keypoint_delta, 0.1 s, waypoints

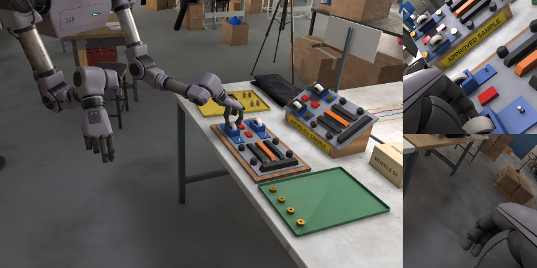R -264 559 831, 0 100 0, 36 0 -93, 29, tips 15 25 124, 22 69 125, 5 69 125, -11 40 66, -27 38 60. L 153 703 1292, 3 100 0, -94 3 -33, 16, tips 15 -30 124, 22 -61 125, 5 -61 125, -12 -43 55, -28 -40 50. Base. Camera 773, 1 50 86, 100 -2 0

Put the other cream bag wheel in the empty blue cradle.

R500499500498500505501500496t500500500i500500500m500499500r500500499l500500499 L500502500513500505487500495t500498499i500501499m500501500r500500500l500501500 B500500500
